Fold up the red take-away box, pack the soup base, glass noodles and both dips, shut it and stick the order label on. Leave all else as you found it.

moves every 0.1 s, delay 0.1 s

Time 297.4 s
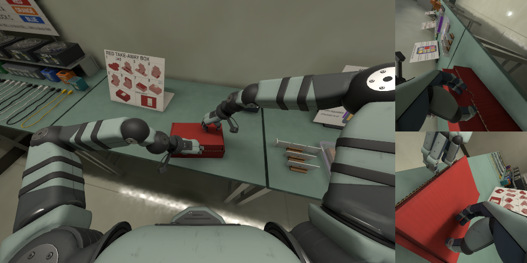C555 R514625340516598511403514518037t512515604i521564606m505564605r492534556e575536292 L490627312498594535400500495035t513484604i520437605m505437605r491467555e400577292 E500554

R500504486 L455491501486488498500
R500504487 L458492503486488498500
R501503491 L474495502491492499500
Ri500500501 L491498500
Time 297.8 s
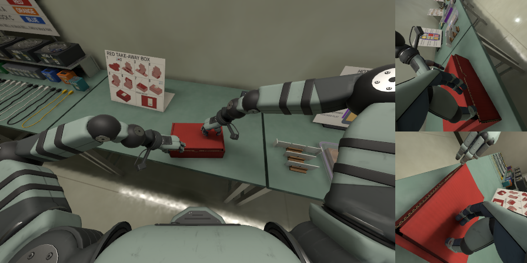C555 R515627335516598511403514518037t512515604i520565605m505564605r492534556e577535292 L472624312497599517402501478035t512484604i520437605m505437605r491467555e387575279 E500554

hold
R501500499i500499500
hold
Ri500498499
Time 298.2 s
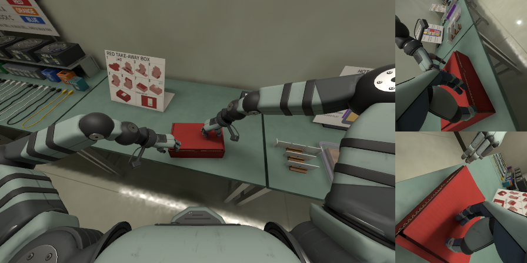C555 R515627334516598511403514518037t512515604i520565606m505564605r492534556e577535292 L469624312497599514403500476035t513484604i520437605m505437605r491467555e385575277 E500554

hold
R500500500
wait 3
R500503494 L486498507497498499500
R500506489 L471496514495496499500
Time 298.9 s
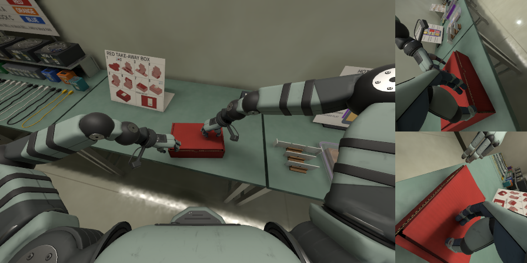C555 R515628335516598511403514518036t512515604i520563605m505564605r492534556e577535292 L469624312497599514403500476035t513484604i520437605m505437605r491467555e385575278 E500554

R500509489 L463495517494495498500
R500509493 L464495517494496498500
R501506496i500501500 L465496518494496498500
L468496517494496499500
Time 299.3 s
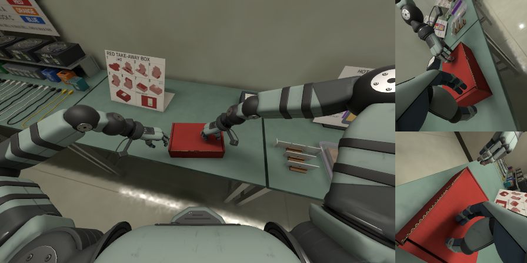C555 R514630332516598511403514518036t512515604i520562605m505564605r492534556e577536292 L458622318499600507404501471035t513484604i520437605m505437605r491467555e381574270 E500554

Ri501502501 L480497510
Ri501503501 L493498503499498500500
L500499499500499500500
hold
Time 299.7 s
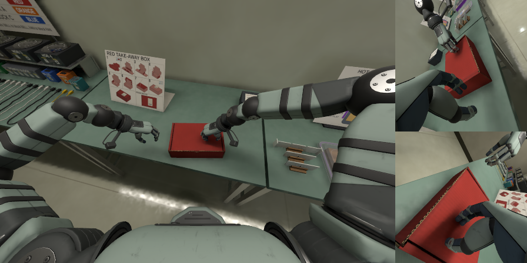C555 R514631331516598512403514518035t512515604i519562605m505564605r492534556e578536292 L447621323500600500406500467035t513484604i520437605m505437605r491467555e380573268 E500554

R501499499
R501482499e503494495
R501466499i501503500 Le500503503
R501471499i501500500
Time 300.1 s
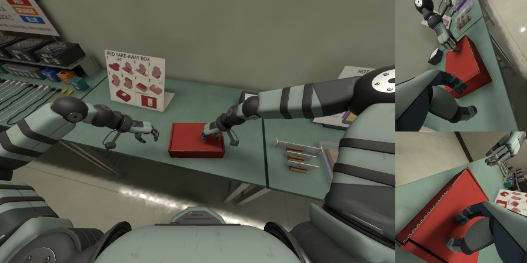C555 R514629331516598511403514518037t512515604i520564606m505564605r492534556e578535291 L447621323500600500406500466035t513484604i520437605m505437605r491467555e380573268 E500554

Ri500499500
hold
Ri499499500
hold
